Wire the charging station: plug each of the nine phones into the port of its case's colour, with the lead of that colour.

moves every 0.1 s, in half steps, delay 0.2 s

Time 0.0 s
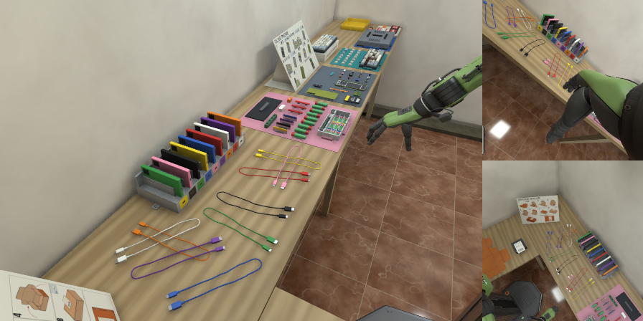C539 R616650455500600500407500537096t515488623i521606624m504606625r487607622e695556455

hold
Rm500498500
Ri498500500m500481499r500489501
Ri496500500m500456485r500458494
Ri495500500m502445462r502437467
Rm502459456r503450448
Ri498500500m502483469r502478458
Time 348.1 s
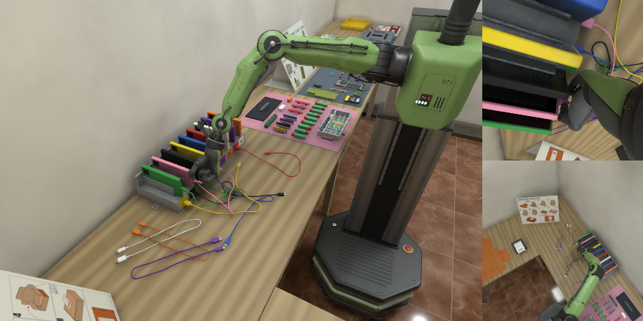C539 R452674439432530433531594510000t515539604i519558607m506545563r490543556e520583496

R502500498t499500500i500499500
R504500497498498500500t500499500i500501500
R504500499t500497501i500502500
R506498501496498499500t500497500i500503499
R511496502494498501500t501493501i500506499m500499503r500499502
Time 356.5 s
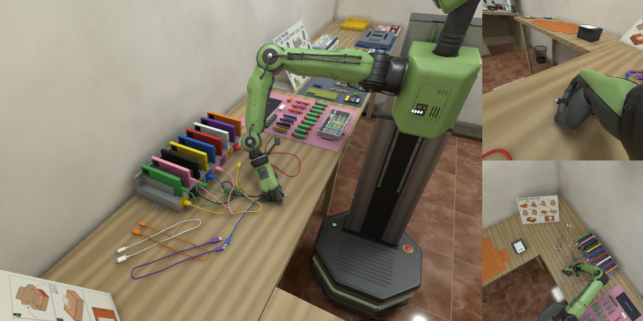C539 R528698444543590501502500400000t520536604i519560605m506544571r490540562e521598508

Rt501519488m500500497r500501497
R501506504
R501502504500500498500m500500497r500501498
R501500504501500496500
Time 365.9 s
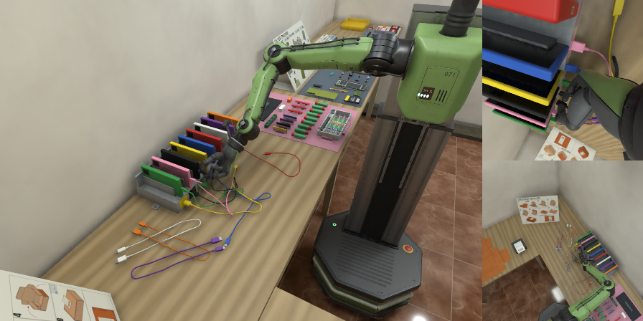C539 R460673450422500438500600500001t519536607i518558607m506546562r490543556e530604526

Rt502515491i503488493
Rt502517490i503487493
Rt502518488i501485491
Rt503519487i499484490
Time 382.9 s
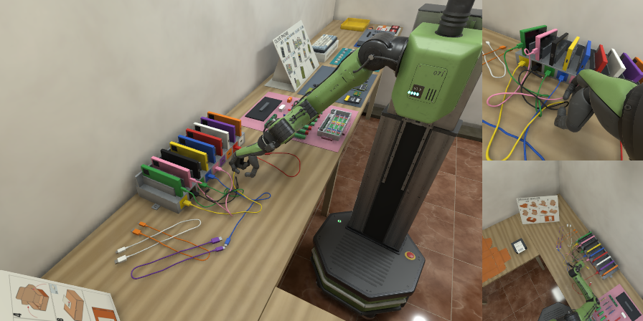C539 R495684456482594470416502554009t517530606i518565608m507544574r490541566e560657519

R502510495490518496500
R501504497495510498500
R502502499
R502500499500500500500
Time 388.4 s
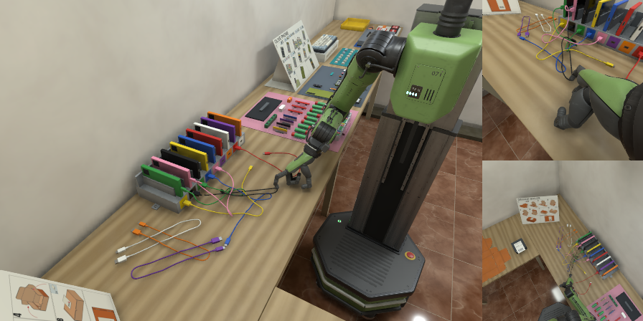C539 R548695449513588455402519509030t517529605i519605603m507544574r490541566e599664536

R531502491496494495500i498508506
R517502495i497513509
R509500496499498498500t499500500i498511506
Rt499500501i498507505
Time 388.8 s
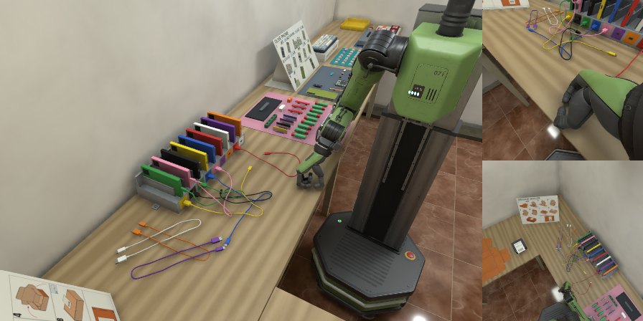C539 R557696449518587454403523504006t518530605i519558603m507544574r490541566e607664536

R500500500i499504503
R498500501500500500500i499503503
R500502500
hold
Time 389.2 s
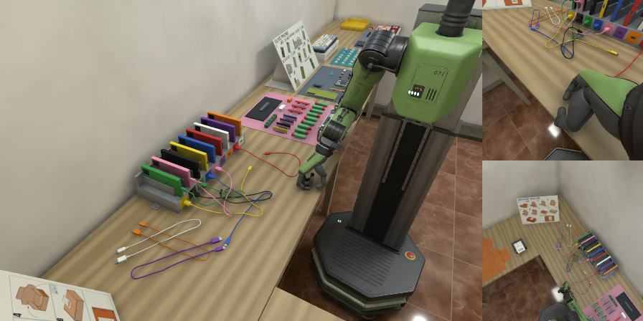C539 R558696449518587454403523504008t517530606i518563607m507544574r490541566e607664536

R502492499i500502501e501492497
R502478499e501476497
R499460498i500501500e501462497
R500448500i500499499e499456498
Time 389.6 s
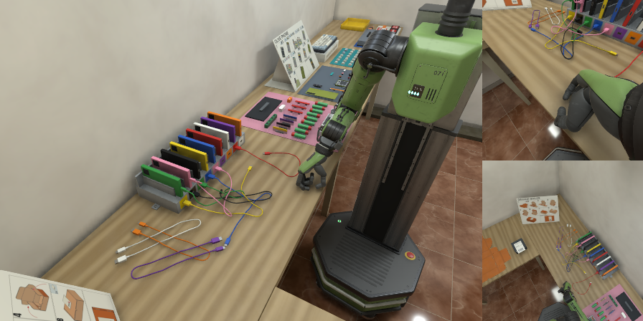C539 R558695449518587454403523504009t517530606i517565609m507544574r490541566e607662536

R500448500e497456499
R500454500e499458498
R500456500e499458498
R500464500e502458499
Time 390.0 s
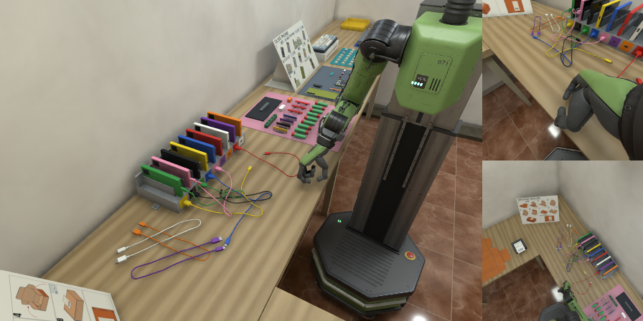C539 R558684449518587454403523504009t517530606i518565608m507544574r490541566e607653535

R500480500e504466500
hold
hold
hold
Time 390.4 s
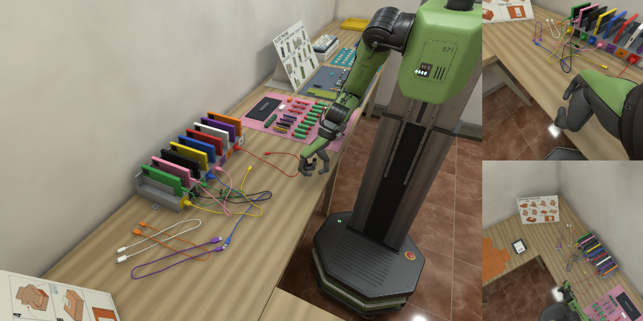C539 R558679449518587454403523504009t517530606i518565608m507544574r490541566e607647536

hold
hold
B500500506
B500500520
R499500498 B500500539
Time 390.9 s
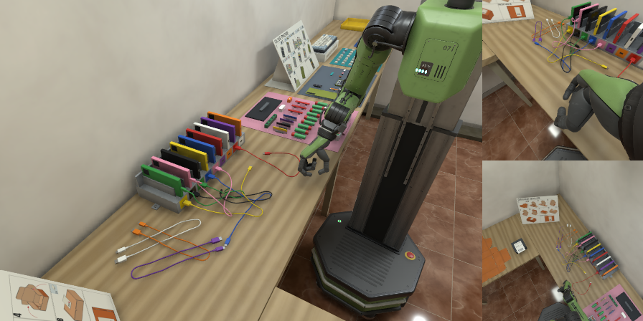C539 R558679449518587454403523504009t517530606i518565608m507544574r490541566e607647535

B500500555
R500500496 B500500565
B500500569
B500500565
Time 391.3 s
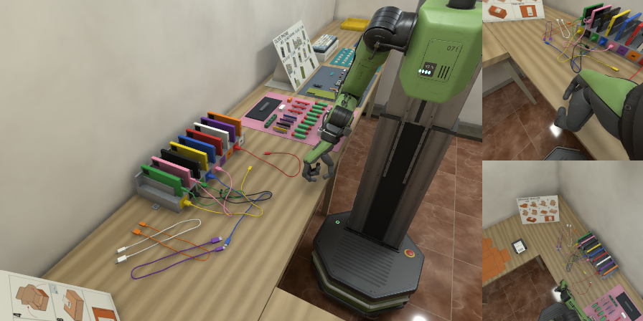C539 R563679439524587456403523493009t517530606i518565608m507544574r490541566e601647529

B500500555
B500500540
B500500522
R500498502
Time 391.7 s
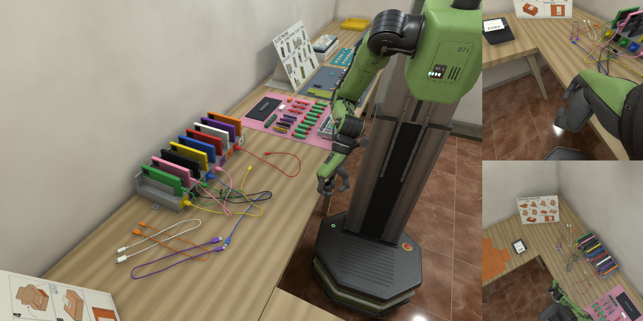C539 R572679424531587461406523476009t517530606i518565608m507544574r490541566e594647520

hold
R500500502
hold
hold
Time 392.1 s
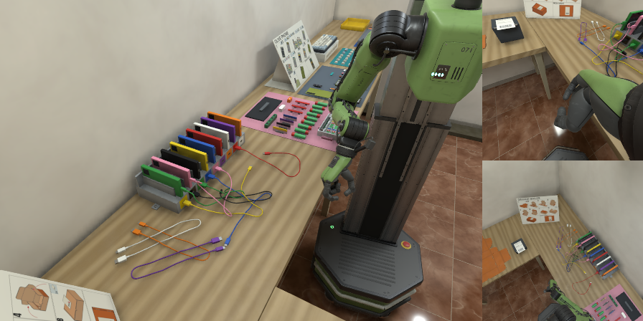C539 R574678422532587462406523473009t517530606i518565608m507544574r490541566e593647519

R496498500t500499500i500501500
R474494504504506504500
R449488508508514505500t500499500
R421486511515528507500
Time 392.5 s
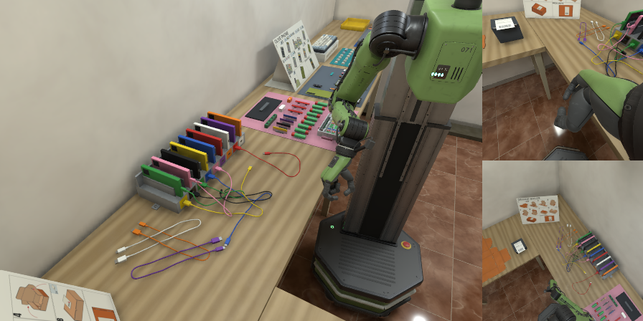C539 R573678422531587462406523474010t517529606i518565608m507544574r490541566e591647520

R403484512521540508500
R395486513521548508500
R395490515519554508500
R397494515515556507500
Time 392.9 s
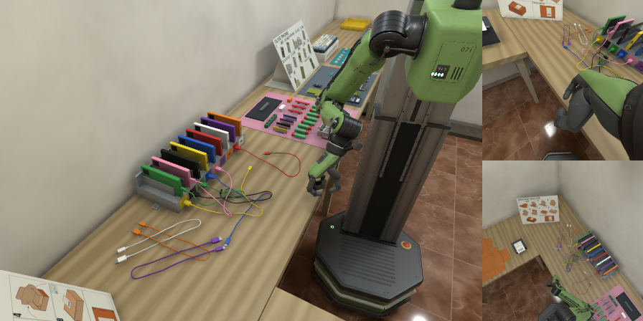C539 R556676425519592467402520497011t517529606i518566608m507544574r490541566e574645513

R399496515511556507500
R399502515509558509500
R397504515505558510500
R399508515503558510500
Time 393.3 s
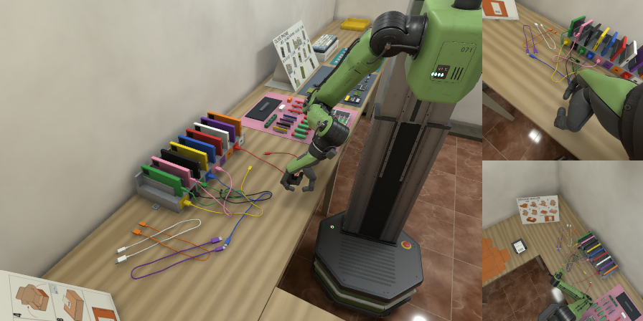C539 R534675428502596471408513537011t517529606i518566608m507544574r490541566e562643503

R403510514501556510500
R407514514499556510500
R409516514497558508500
R415518513499558506500
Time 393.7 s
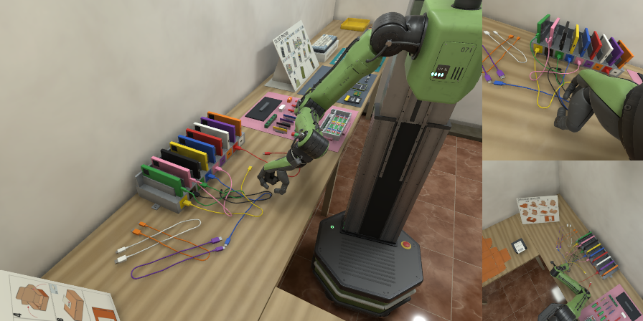C539 R513677430485596475430507571011t517529606i518566608m507544574r490541566e555640494

R423518511498556504500
R437516509500550500500
R451514508502544498500
R466510507504536496500
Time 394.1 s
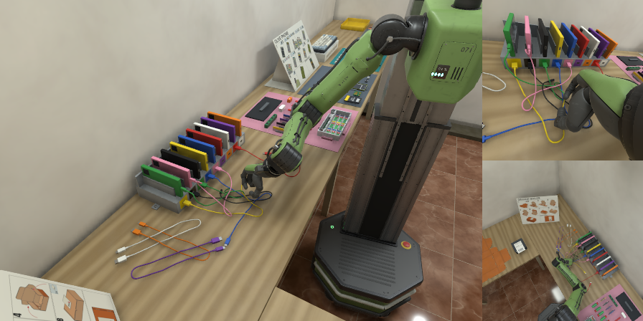C539 R496681433473595483464507593011t517529606i518566608m507544574r490541566e550638481

R478508506502528496500
hold
R498500502500504500500
hold
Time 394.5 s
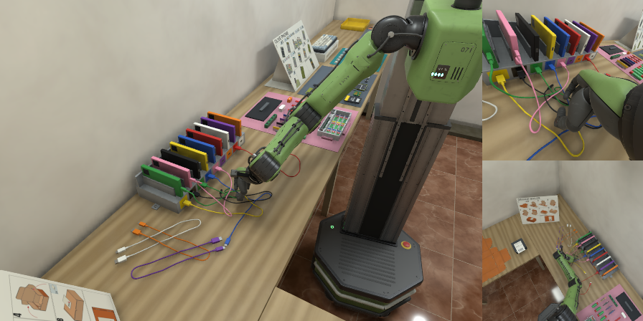C539 R489684434472596491488505599011t517529606i518566608m507544574r490541566e548635473

hold
R500500500500500500500
hold
hold
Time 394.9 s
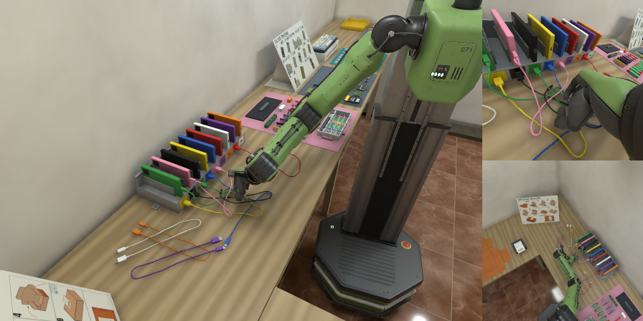C539 R489684434472596492488505599011t517529606i518566608m507544574r490541566e548635473

R494508499498498502500t500503500i500497500
R488516497496496502500t501504499i501495498
R484524495494494505500t500502500i500497500
R485528493492494505500t501504498i501495498m500500499r500500499
R492532497494494503500t500500501i500501501m499500501r500500501
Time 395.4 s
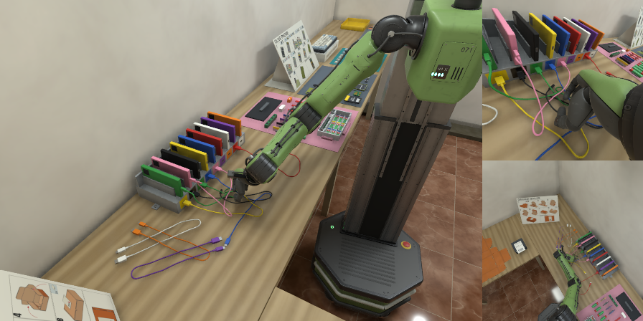C539 R487686434471595489486507599006t518532606i518562607m507544574r490541566e548635473

R496534498496494500500
R498532500496494500500r500500501
R500530500496496500500
R502524500
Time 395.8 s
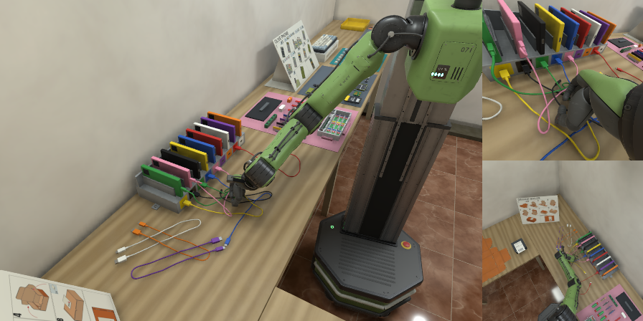C539 R485692433471594484482511598006t518532606i518562608m506544574r490541566e549636473

R502518500498498500500
hold
Ri499500500
R500508498
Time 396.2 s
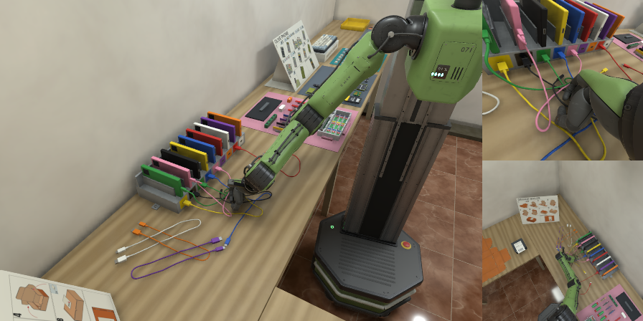C539 R485696433471594482480513597006t518532607i518562608m506544575r490541566e550637474

hold
R502506498
hold
Rt500504500i500497501
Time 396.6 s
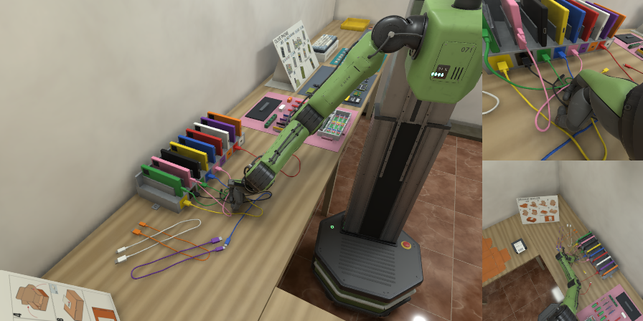C539 R485696433471594482480512597006t518532607i518562607m506544575r490541566e550637474

Rt500505500i500496501
hold
Ri501495500
Ri501495500
Rt500501500i501495500
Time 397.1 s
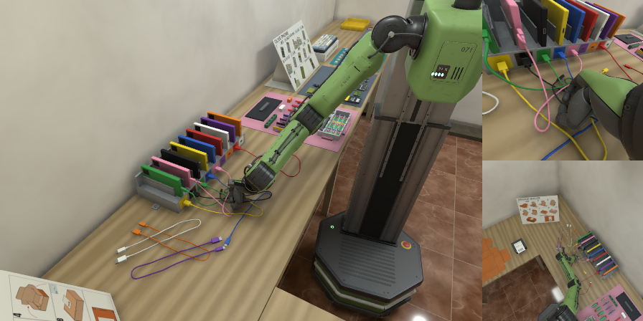C539 R485696434471594482480512597000t518536607i518559608m506544574r490541566e550637474

Rt500497499i500494499
Rt500496500i500494499
Ri501494499
Ri501495499
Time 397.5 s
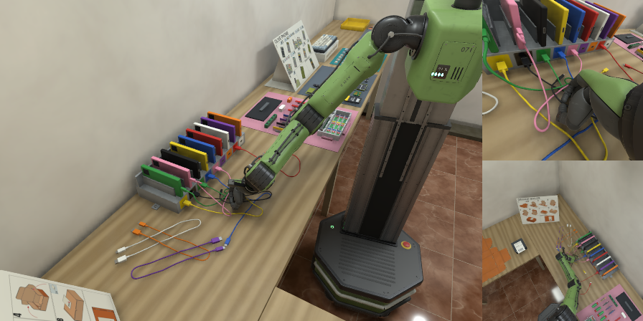C539 R485697434471594482480512597000t518535606i519554608m506544574r490541566e550637474

Rt500501500i500499500
Rt500505498i500497498m500500499r500500499
Rt500508497i501495496m501500497r500500497
Rt500505498i501497497
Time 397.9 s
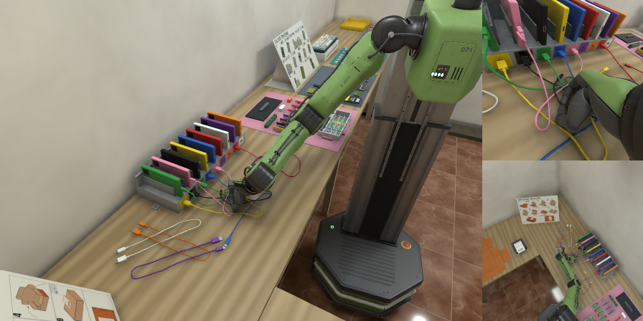C539 R485697433471594482480513597000t518534607i520550608m506544575r490541566e550637473

Ri500497498m500500497r500500497
Rm500500497r500500497
Rm500500497
Rm500500497r500500497
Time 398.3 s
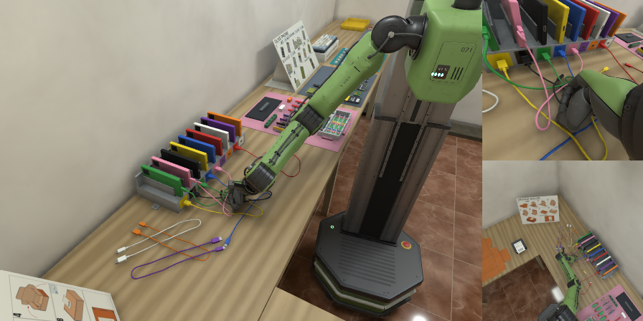C539 R485697433471594482480513597000t518536606i520550607m506544571r490541563e550637473

Rm500500497
Rm500500497r500501498
Rm500501498
Rr500501499
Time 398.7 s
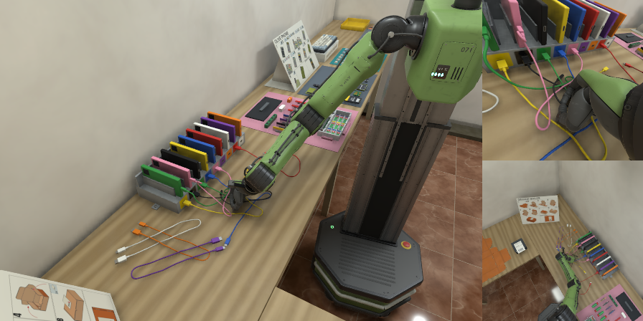C539 R485697433471594482480513597000t518536606i519550607m507544567r490541560e550637473

hold
hold
R500490498
R498480498
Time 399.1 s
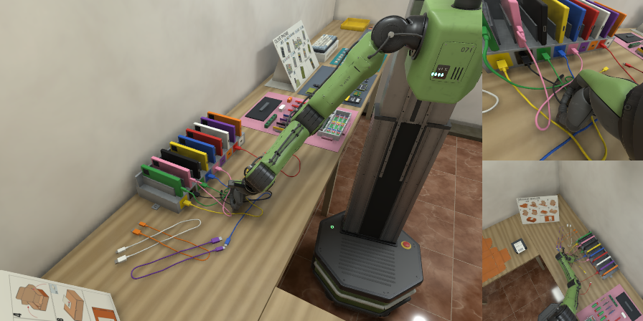C539 R485697433471594482480513597000t518536606i519550607m507545566r490542558e550637473

R496474496502494502500
R496472496502486502500
R495476494502478504500t500504499i501496498r500500499
R494480495500474504500m500500499
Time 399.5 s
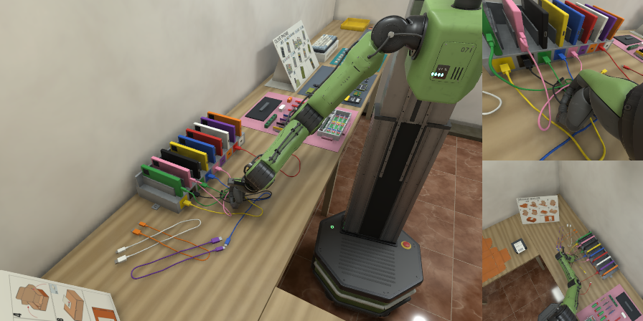C539 R485693432471594482477512597000t518536606i519550607m507545566r490542558e549636475

R496484496502474504500r500501499
R497484494502474504500t500504498
R499484494502472504500t500505498i500495497m500500499r500501499
R501482492502472504500
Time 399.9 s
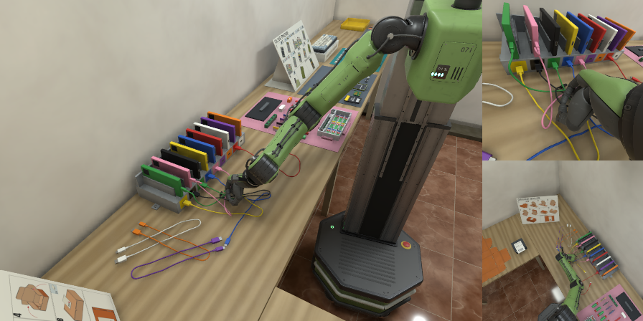C539 R484689431472593478460510591000t518537606i520550607m507545565r490542557e549636480

R503478494503474506500i501495497m500500499
R501474492501476508500m500500499r500500499
R499466492499478510500
R499462492497480512500i501494497
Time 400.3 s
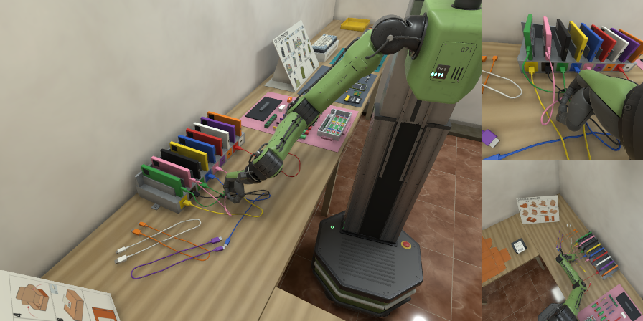C539 R484685430473593474443507582000t518537606i519550607m507545564r490543557e548636487

R501460492495482512500t500505497
R503462492495482512500t500506497i501494496
R505466492495486510500
R507474493497488506500i501494496
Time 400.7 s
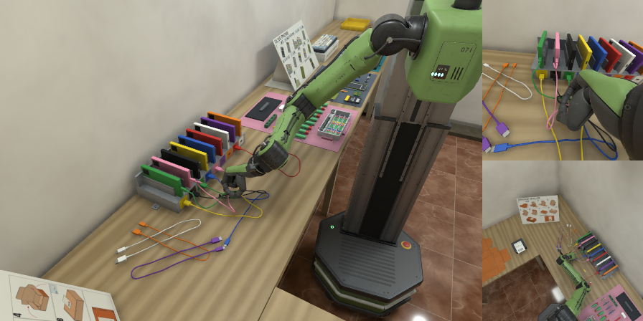C539 R484677428470590468432503573000t518537606i520549608m507545563r490543556e546633493

R506486495498494504500
R502496498
R500500498500500500500t500506497
hold
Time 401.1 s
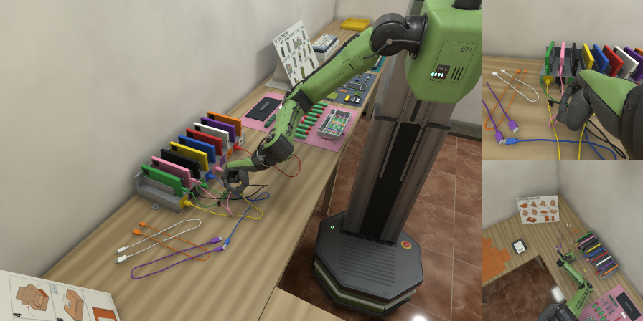C539 R485673427468588464427501568000t518538606i520549607m507545563r490543556e545632496

Ri501494496
Rt500507497
Ri501493496
hold
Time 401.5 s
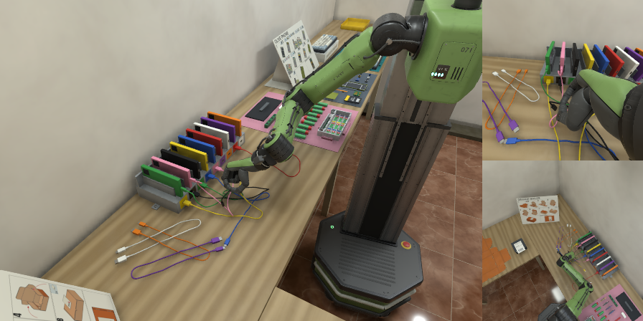C539 R485673427468588464427501568000t518538606i520549607m507545563r490543556e546632496

hold
Rt501508496i501493495
hold
hold
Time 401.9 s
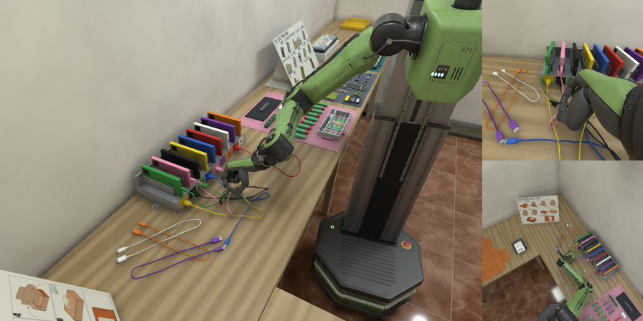C539 R485673427468588464427501568000t518538606i520548607m507545563r490543556e546632496

hold
hold
hold
hold
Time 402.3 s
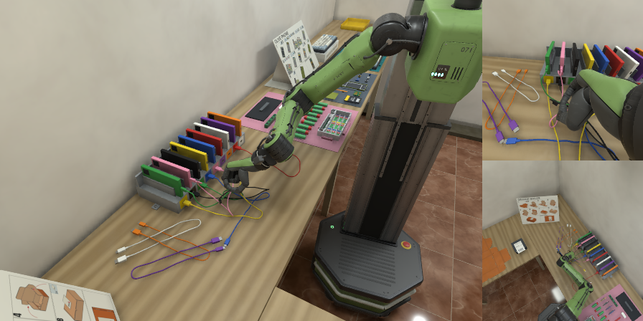C539 R485673427468588464427501568000t518538606i520548607m507545563r490543556e546632496

R504496504500494502500
R508494505499488506500
R515490507499482508500
R523488506499480508500
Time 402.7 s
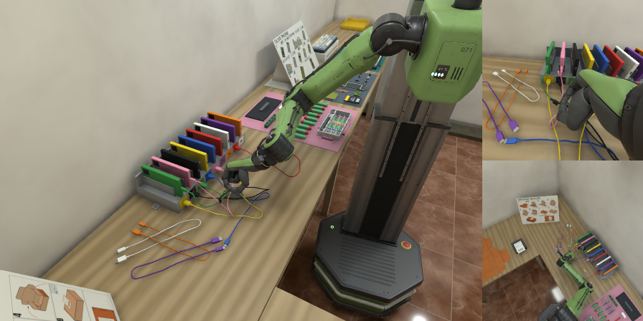C539 R485672427468587464425500566000t518538606i520548607m507545563r490543556e545631498

R530488503499476506500
R536490501499474506500
R542492498498472504500
R546494498500472502500
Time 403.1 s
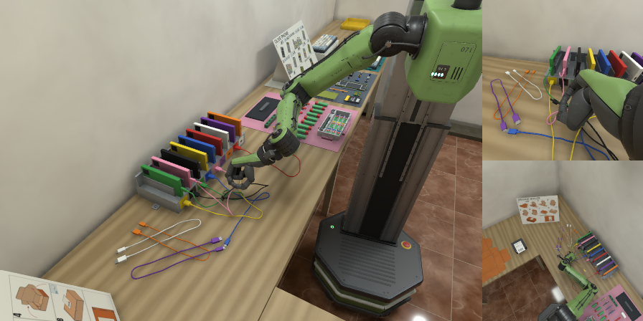C539 R490670428469585458416496554000t518538606i520548607m507545563r490543556e544626508

R550498500504474500500
R554500501508474499500
R554500501508476499500
R554502501508476499500
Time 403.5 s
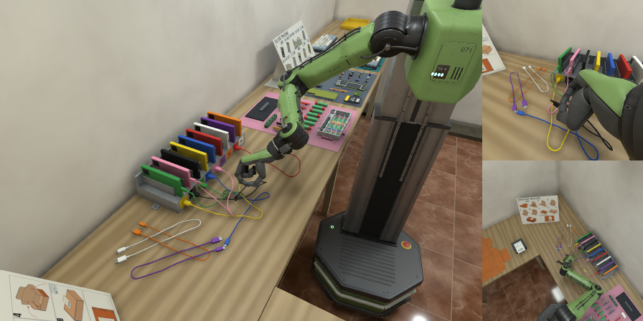C539 R500669428476585454407495537000t518538606i520548607m507545563r490543556e543621515

R554504503510476497500
R553506505510476497500
R553508505510474497500
R553510505510474497500
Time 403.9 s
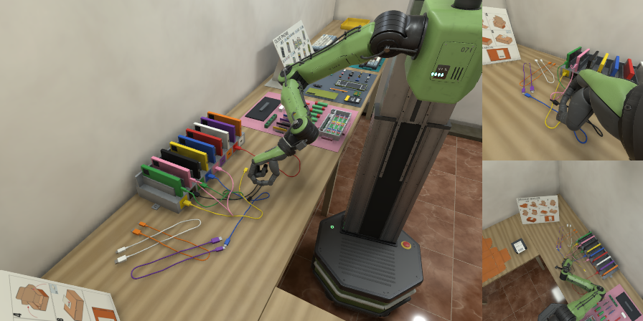C539 R512669428485589456402494520000t518538606i520548607m507545563r490543556e544619519

R551512508510474497500
R551516510510476497500
R546522516510480495500
R542528520507484493500
